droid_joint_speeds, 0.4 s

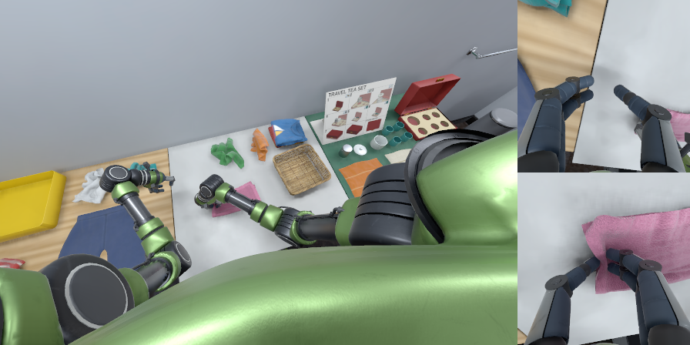R joints -45 9 80 26 -66 129, 388 138 800, 0 -11 -99, 1 -99 11, 9, tips 0 -14 146, 12 12 147, -12 12 147. L joints 24 6 100 44 -105 86, 504 324 907, 14 0 -99, 18 -98 3, 28, tips 0 23 146, 12 -22 146, -12 -22 146. Torso joints 697. Base. Camera 92 -16 1682, 42 -12 -90, -27 -96 0

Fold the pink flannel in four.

[0.02, -0.02, 0.02, 0.01, -0.01, -0.02, 1.00, 0.000, 0.005, -0.003, 0.000, -0.007, 0.001, 0.000, 0.000, -0.001, 0.00, 0.00, 0.00, 0.00, 0.00, 0.00, 0.78, 0.000, 0.000, 0.000, 0.000, 0.000, 0.000, 0.000, 0.000, 0.000, 0.000, 0.000, 0.000, 0.000]
